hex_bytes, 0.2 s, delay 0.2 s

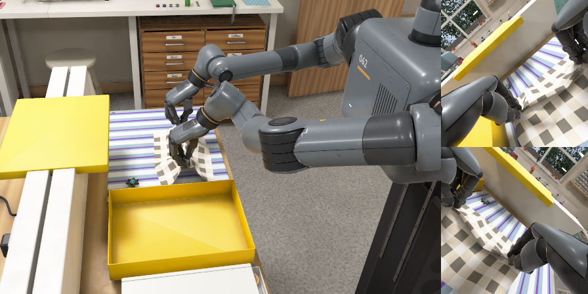R -92 769 1188, 1 100 0, -96 1 -26, 0, tips 16 40 123, 24 49 125, 6 49 124, -13 47 121. L -66 767 1012, 0 100 0, 99 0 10, 0, tips 14 -39 124, 24 -50 125, 6 -50 125, -13 -47 121. Camera 834, 3 58 81, 100 -4 0

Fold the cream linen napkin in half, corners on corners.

7EB8446B8800800800FFF8008008008008008008008008008008008007F27B86BC800800800FFF800800800800800800800800800800800800
